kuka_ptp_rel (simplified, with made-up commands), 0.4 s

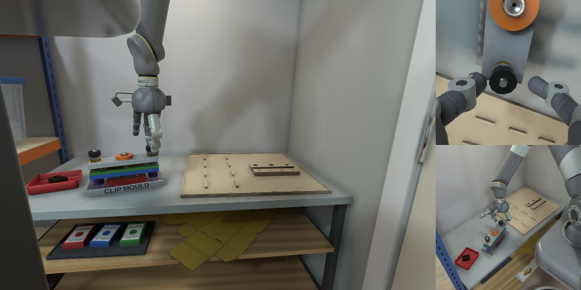R joints 29 53 28 112 -61 30 10, 557 -42 125, 5 2 -100, 94 34 5, 48, tips 0 -37 176, 30 125 157, 0 33 178, -30 122 159. Torso joints 996. Camera -124 -149 292, 96 -14 -25, -15 -99 1

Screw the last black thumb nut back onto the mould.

PTP_REL {A1 -0.23, A2 -0.26, A3 -0.01, A4 0.50, A5 0.03, A6 0.06, A7 0.22}
GRIP(46.1)
SET_thumb({thumb_x 0.0, thumb_y 1.8, thumb_z -0.7})
